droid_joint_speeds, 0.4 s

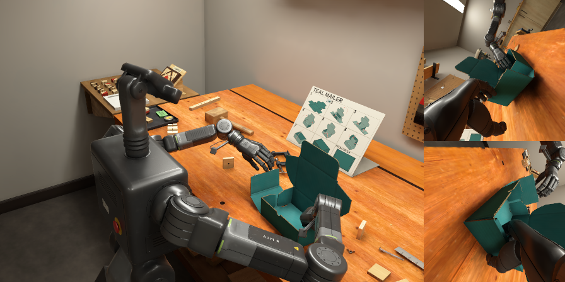R joints 67 45 -79 89 84 -47 -61, 545 -168 24, 44 -12 -89, 1 99 -13, 26, tips 15 27 124, 21 69 126, 4 66 125, -13 67 122, -28 69 109. L joints 47 40 -38 79 108 -59 -88, 568 169 103, 45 -38 -81, 4 91 -41, 63, tips 15 -8 124, 21 -85 125, 5 -87 125, -13 -86 122, -28 -88 109. Torso joints 347. Base. Camera -318 -867 934, 47 75 -46, 85 -53 0

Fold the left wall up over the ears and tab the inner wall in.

[0.00, 0.00, 0.00, 0.00, 0.00, 0.00, 0.00, 0.71, 0.000, 0.000, 0.000, 0.000, -0.003, 0.000, 0.000, 0.000, 0.000, 0.000, 0.000, 0.000, 0.000, 0.000, 0.000, -0.17, -0.31, 0.08, 0.01, 0.18, 0.26, -0.05, 0.35, 0.000, 0.000, 0.000, 0.000, 0.000, 0.000, -0.001, 0.008, 0.001, 0.000, 0.000, 0.000, 0.000, 0.000, 0.000, -0.002, 0.000, 0.000, 0.000]
